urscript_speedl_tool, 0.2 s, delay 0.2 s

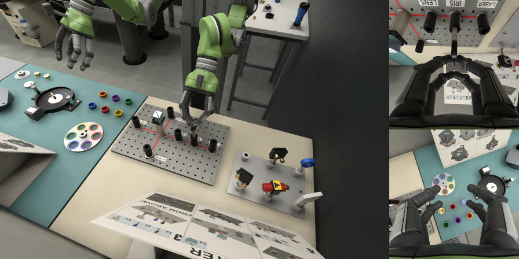R -387 345 540, -39 79 -48, -77 0 64, 50, tips 18 -33 147, 18 33 147, -18 33 147, -18 -33 147. L 2 432 368, -22 78 -59, 94 1 -34, 4, tips 18 9 146, 18 -11 146, -18 -5 145, -18 5 145. Base. Camera 586, 1 79 62, 100 -1 0

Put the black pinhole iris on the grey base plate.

speedl(in_tool([0.000, 0.000, 0.000, 0.00, 0.00, 0.00]), a=5) # right
rq_move(153) # right
set_thumb([0.000, 0.000, 0.000]) # right
set_index([0.000, 0.000, 0.000]) # right
set_middle([0.000, 0.000, 0.000]) # right
set_ring([0.000, 0.000, 0.000]) # right
speedl(in_tool([0.013, -0.001, 0.018, 0.00, 0.00, 0.00]), a=5) # left
rq_move(255) # left
set_thumb([0.000, 0.000, 0.000]) # left
set_index([0.000, 0.000, 0.000]) # left
set_middle([0.000, 0.000, 0.000]) # left
set_ring([0.000, 0.000, 0.000]) # left
set_base([0.000, 0.000, 0.00])
